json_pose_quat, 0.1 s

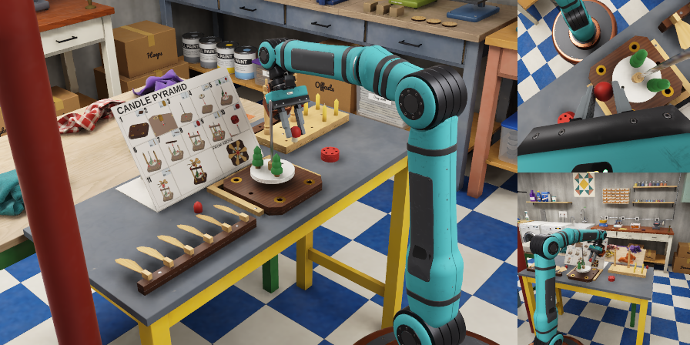R 565 -82 154, -47 20 -86, 38 92 1, 30. Base. Camera -463 1129 904, 61 -63 -48, -73 -68 -3
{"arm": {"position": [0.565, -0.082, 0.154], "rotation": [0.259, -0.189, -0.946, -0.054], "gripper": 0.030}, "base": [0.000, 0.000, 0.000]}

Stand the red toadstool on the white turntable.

{"arm": {"position": [0.576, -0.059, 0.158], "rotation": [0.293, -0.267, -0.914, -0.089], "gripper": 0.000}}
